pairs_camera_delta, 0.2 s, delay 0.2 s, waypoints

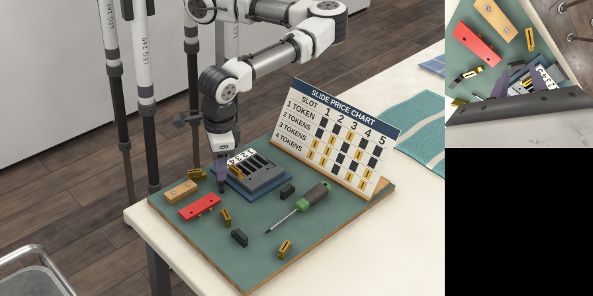R -6 45 1281, 1 77 63, -19 -62 76, 42. Camera 915, 0 -78 -63

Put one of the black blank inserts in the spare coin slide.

position x=+0 y=+0 z=+0 rotation rx=-0.1 ry=-0.6 rz=+0.3
